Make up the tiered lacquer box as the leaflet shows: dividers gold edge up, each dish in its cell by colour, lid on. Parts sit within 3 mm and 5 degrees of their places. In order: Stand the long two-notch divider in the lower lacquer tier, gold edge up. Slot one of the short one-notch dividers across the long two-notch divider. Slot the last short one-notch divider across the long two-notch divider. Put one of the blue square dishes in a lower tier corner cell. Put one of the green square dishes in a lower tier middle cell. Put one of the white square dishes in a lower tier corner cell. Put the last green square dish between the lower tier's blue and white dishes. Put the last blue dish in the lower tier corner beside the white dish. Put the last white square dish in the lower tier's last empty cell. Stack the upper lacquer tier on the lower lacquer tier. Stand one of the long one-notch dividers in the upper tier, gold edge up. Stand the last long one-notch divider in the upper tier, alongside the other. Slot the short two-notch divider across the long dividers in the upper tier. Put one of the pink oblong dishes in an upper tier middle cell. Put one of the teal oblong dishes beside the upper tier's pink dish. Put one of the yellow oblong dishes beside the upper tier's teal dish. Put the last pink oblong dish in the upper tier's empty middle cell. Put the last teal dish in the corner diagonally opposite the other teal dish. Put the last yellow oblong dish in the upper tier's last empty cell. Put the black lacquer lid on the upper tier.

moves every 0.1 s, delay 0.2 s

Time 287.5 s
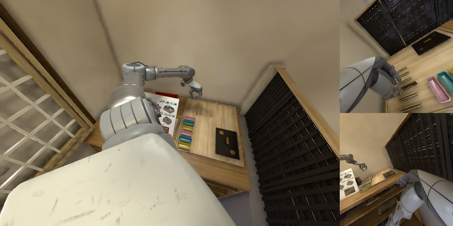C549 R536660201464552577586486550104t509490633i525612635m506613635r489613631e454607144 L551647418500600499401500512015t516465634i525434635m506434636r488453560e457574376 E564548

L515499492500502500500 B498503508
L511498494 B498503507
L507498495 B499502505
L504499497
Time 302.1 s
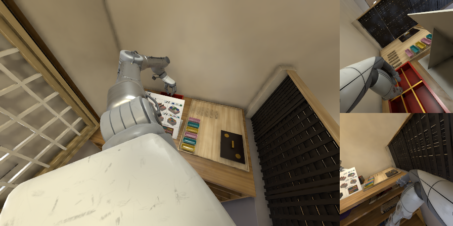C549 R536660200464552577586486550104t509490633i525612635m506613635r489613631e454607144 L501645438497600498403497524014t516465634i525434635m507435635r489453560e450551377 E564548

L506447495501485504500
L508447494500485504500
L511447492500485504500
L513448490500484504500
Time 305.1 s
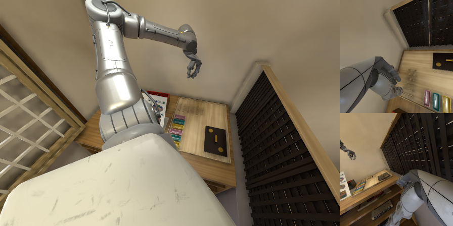C549 R535660201463552577586486550104t509490633i525612635m506613635r489613631e452607145 L532597415479597488416476452014t516465634i525434635m507435635r489453560e445520370 E564548

hold
hold
hold
hold
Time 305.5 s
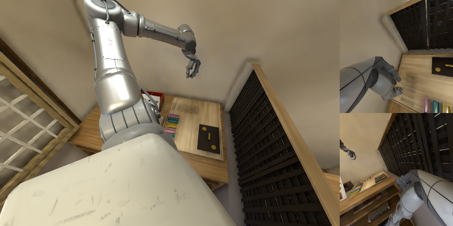C549 R536660201464552577586486550104t509490633i525612635m506613635r489613631e454607145 L532597415479597488416476452014t516465634i525434635m507435635r489453560e446520369 E564548

hold
hold
hold
hold
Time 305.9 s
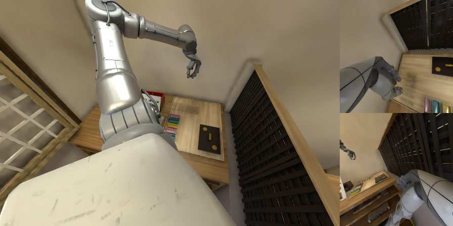C549 R536660201464552577586486550104t509490633i525612635m506613635r489613631e453607145 L533597415479597488416476452014t516465634i525434635m507435635r489453560e445520370 E564548

hold
L490501493500497500500i501500500r500502508
L480505486500494500500
L474515483500492500500
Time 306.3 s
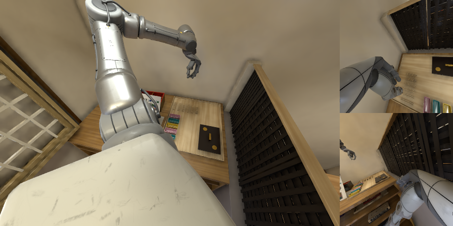C549 R536660201464552577586486550104t509490633i525612635m506613635r489613631e454607144 L532597414480597488416476451014t516464634i525434635m507435635r489453561e446516368 E564548

L473526484500489500500r500501505
L477538488500487500500
L483547492500486500500
L489551494500485500500
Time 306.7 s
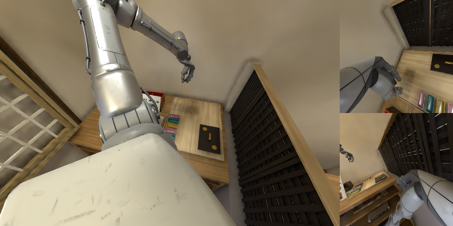C549 R536660201464552577586486550104t509490633i525612635m506613635r489613631e453607145 L521606409481597485424476439014t516465634i526434635m507435635r489456570e448504363 E564548

L493551496500485500500
L497551497500484500500
L499551497501484500500
L500551499501485499500
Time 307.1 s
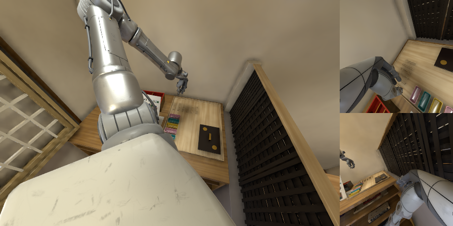C549 R536660201464552577586486550104t509490633i525612635m506613635r489613631e454607144 L517629406484597480440475424014t516465634i526434635m507435635r489456571e444522369 E564548

L500551500501485499500
L500549500501486500500
L500547499501487500500
L501542499501489500500
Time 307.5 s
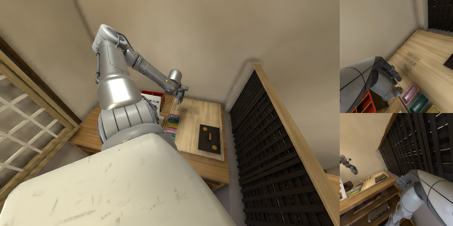C549 R536660201464552577586486550104t509490633i525612635m506613635r489613631e454607145 L517651406490597477459475412014t516465634i526434635m507435635r489456571e440549373 E564548

L501536500501491500500
L500529500501494500500
L500522499501496500500
L500512499e503511499
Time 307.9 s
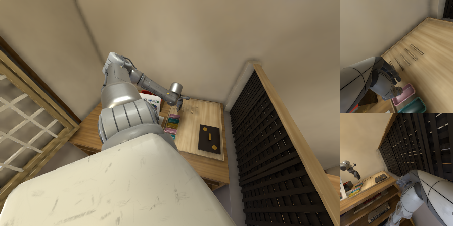C549 R536660201464552577586486550104t509490633i525612635m506613635r489613631e454607144 L517669406494597476473475407014t516465634i526434635m507435635r489456571e440567372 E564548

hold
hold
hold
hold
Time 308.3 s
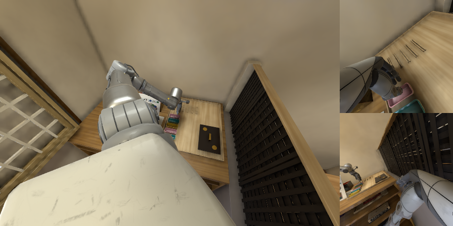C549 R536660201464552577586486550104t509490633i525612635m506613635r489613631e454607145 L517674406494597477475476406014t516465634i526434635m507435635r489456571e441570372 E564548

L501499499e495513495
Le489526489
Le487532485
Le489535483
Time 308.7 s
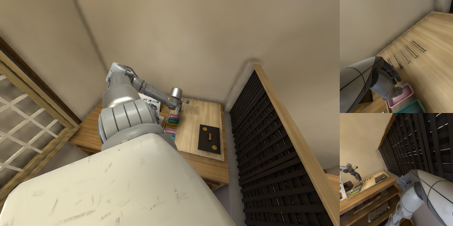C549 R536660201464552577586486550104t509490633i525612635m506613635r489613631e453607145 L517673406494597477475476406014t516465634i526434635m507435635r489456571e439575369 E564548

Le491538480
Le494540478
Le498541477
L500500499e501537479
